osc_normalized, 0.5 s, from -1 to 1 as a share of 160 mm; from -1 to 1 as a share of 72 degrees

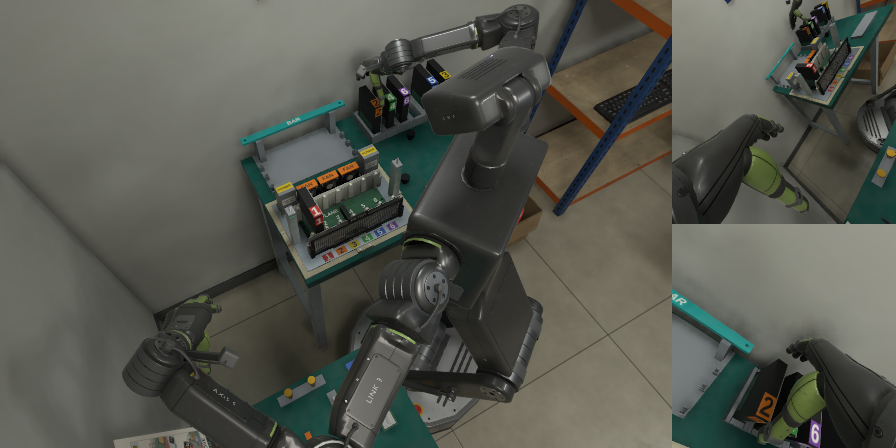R 447 -426 138, 0 0 -100, 84 -54 0, 96, tips 15 -18 120, 21 112 121, 4 113 122, -12 113 118, -28 108 100. L 346 446 271, -1 -1 -100, -49 87 -1, 96, tips 15 12 123, 21 -106 124, 4 -106 125, -13 -107 122, -28 -104 102. Base. Camera -20 566 1136, 28 -45 -85, -87 -49 -2

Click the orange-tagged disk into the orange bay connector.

[-0.007, 0.008, -0.115, 0.000, 0.000, 0.000, -1.00, 0.000, 0.029, 0.019, -0.001, -0.046, 0.029, 0.000, -0.039, 0.019, -0.001, -0.033, 0.016, 0.004, -0.061, 0.045, 0.001, 0.002, -0.001, 0.000, 0.000, 0.000, -1.00, 0.000, 0.000, 0.000, 0.000, 0.000, 0.000, 0.000, 0.000, 0.000, 0.000, 0.000, 0.000, 0.000, 0.000, 0.000, 0.000, 0.000, 0.000]
